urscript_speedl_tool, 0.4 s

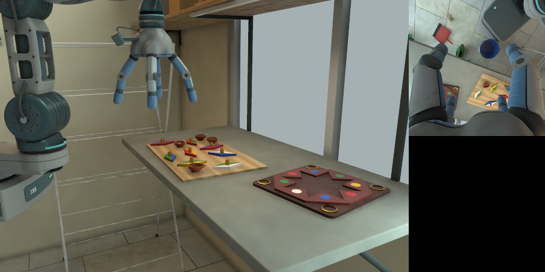R -121 95 812, 0 100 0, -6 0 100, 160, tips 0 -90 158, 91 0 158, 0 91 158, -91 0 158. Base. Camera 368, 0 23 97, 100 2 0

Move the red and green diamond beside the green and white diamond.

speedl(in_tool([-0.011, 0.142, 0.121, -0.01, 0.00, -0.53]), a=5)
rq_move(59)
set_thumb([0.000, 0.031, 0.000])
set_index([-0.026, 0.000, 0.001])
set_middle([0.000, -0.026, 0.001])
set_ring([0.026, 0.000, 0.001])
set_base([0.000, 0.000, 0.000])
